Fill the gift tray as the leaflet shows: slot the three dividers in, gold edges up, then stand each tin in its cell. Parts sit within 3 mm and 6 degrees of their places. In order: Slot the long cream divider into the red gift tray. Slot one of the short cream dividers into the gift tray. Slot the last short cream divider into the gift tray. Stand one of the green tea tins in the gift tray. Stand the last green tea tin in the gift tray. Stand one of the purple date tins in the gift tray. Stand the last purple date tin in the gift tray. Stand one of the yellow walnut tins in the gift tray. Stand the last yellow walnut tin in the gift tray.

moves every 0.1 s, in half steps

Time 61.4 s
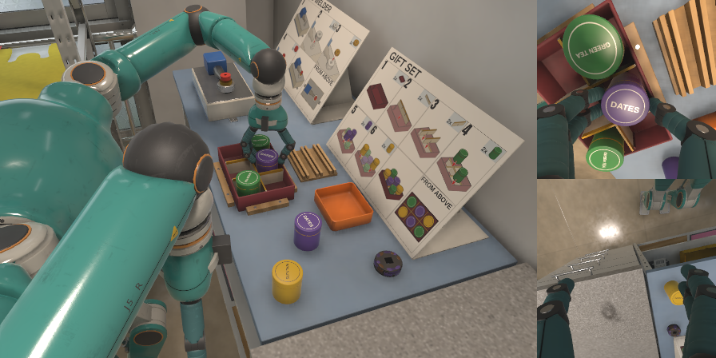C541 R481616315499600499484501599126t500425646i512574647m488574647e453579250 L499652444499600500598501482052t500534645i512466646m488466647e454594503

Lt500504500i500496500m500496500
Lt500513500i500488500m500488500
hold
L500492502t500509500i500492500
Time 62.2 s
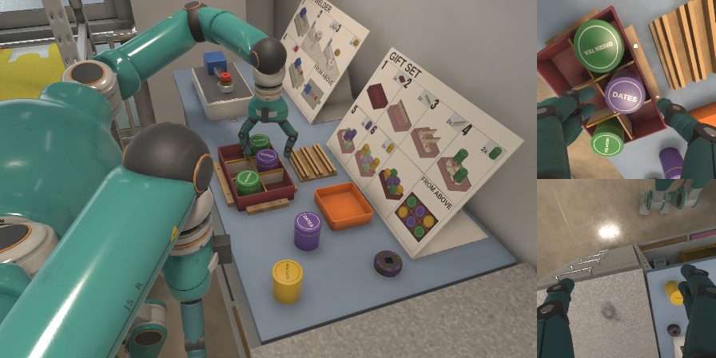C541 R481616315499600499484501599126t500425646i512574647m488574647e453579250 L499645443499600500598501482076t500547646i512454647m488454647e455592502

L518464456500504500500
L528478432500508500500e552488454
L535488416500508500500
L538494408500508500500
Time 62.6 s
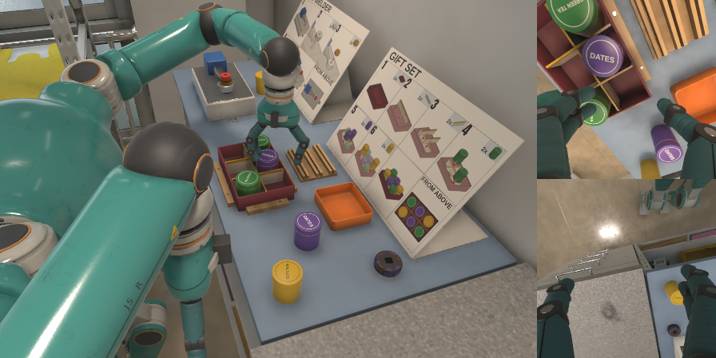C541 R481616315499600499484501599126t500425646i512574647m488574647e453579250 L506641428499600500597501477076t500547646i512454647m488454647e465590492

L539498403500510498500
L539502403500510498500
L537504406500510498500
L536506408500510498500
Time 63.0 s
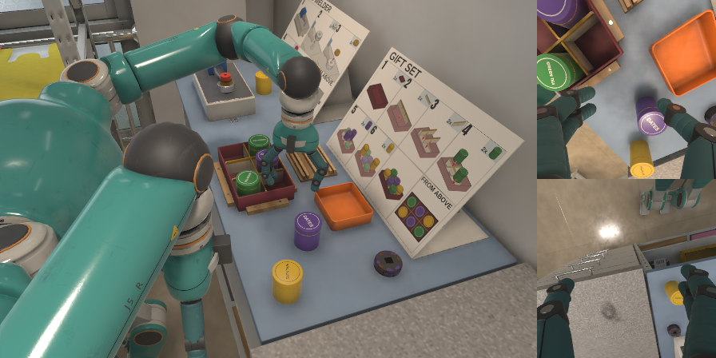C541 R481616315499600499484501599126t500425646i512574647m488574647e453579250 L515641407500600500595501469076t500547646i512454647m488454647e479591474

L533506415498508498500
L529508427498506500500
L524510445500504500500
L515510463
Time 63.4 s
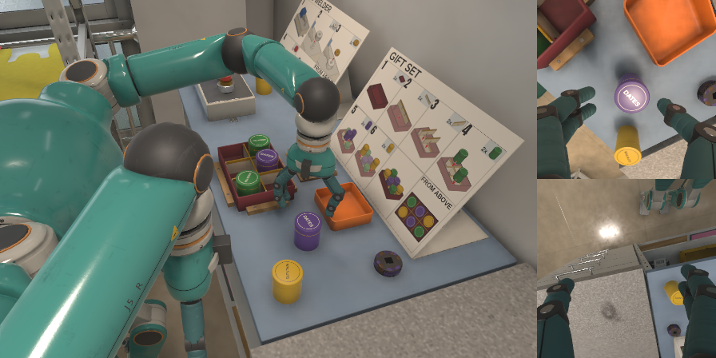C541 R481616315499600499484501599126t500425646i512574647m488574647e453579250 L521643393499600500594501465076t500547646i512454647m488454647e485592458

L508512478500502498500
L502508491
hold
L500500500
hold
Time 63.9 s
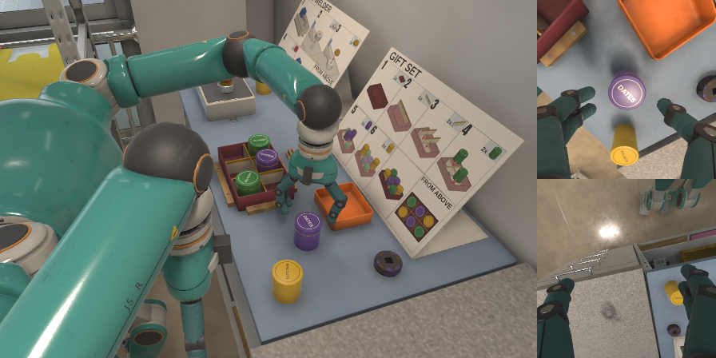C541 R481616315499600499484501599126t500425646i512574647m488574647e453579250 L521644391500600500594500465076t500547646i512454647m488454647e486593455

Lt500498500i500502500m500502500
L502506502t500495500i500505500m500505500
L502512502
L502520502t500495500i500505500m500505500
L502526500t500495500i500505500m500505500
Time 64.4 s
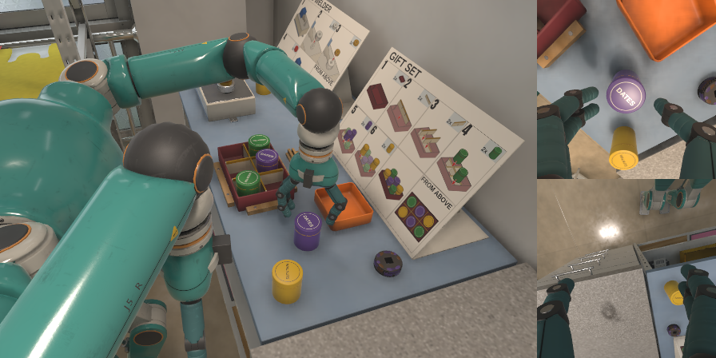C541 R481616315499600499484501599126t500425646i512574647m488574647e453579250 L522647391500600500594500465067t500543646i512459647m488459647e486594455

L502528500t500495500i500505500m500505500
L500524500t500495500i500505500m500505500
L500518500t500495500i500505500m500505500
L500514500t500495500i500505500m500505500
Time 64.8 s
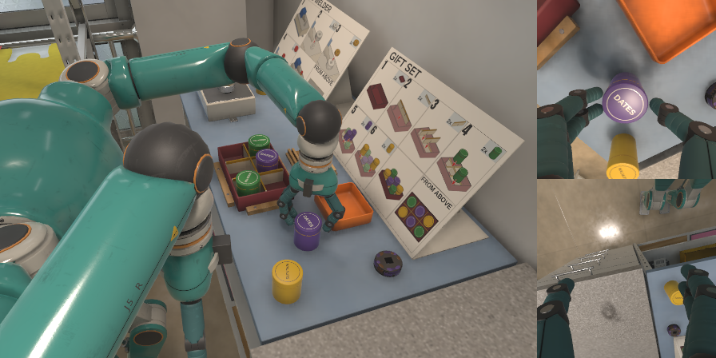C541 R481616315499600499484501599126t500425646i512574647m488574647e453579250 L522652391500600500594500465056t500537646i512464647m488464647e486597456

Lt500495500i500505500m500505500
Lt500495500i500505500m500505500
Lt500498500i500501500m500501500
Lt500490498i500507499m500508499
Lt500481495i500514497m500514497
Lt500476492i500518495m500518495
Lt500477493
